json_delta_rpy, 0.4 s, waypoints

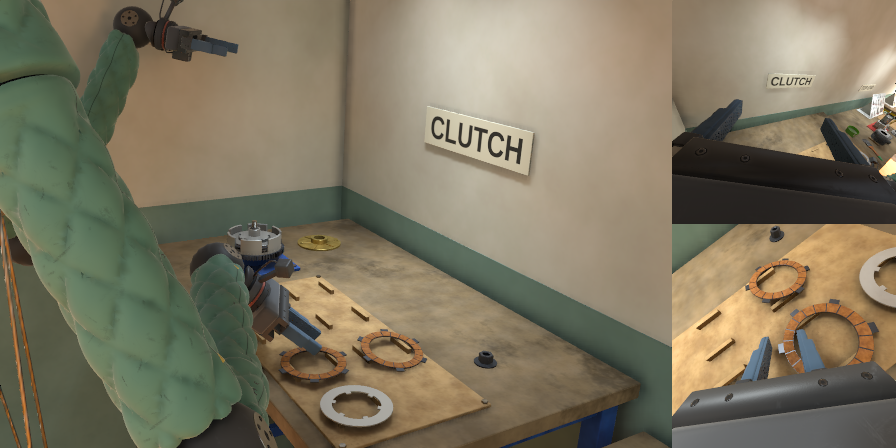R 592 -162 854, 66 -40 -64, -57 -82 -9, 36. L 720 350 1299, 74 -65 -18, -66 -75 2, 110. Camera -54 -1024 1416, 59 74 -31, 79 -61 4

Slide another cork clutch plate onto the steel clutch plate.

{"right": {"position": {"x": -1.2, "y": 0.0, "z": -6.5}, "rotation": {"roll": 0.1, "pitch": 0.0, "yaw": 0.1}, "grip": 0.00}, "left": {"position": {"x": -0.5, "y": 0.1, "z": 0.3}, "rotation": {"roll": -0.3, "pitch": -0.5, "yaw": -0.1}}}
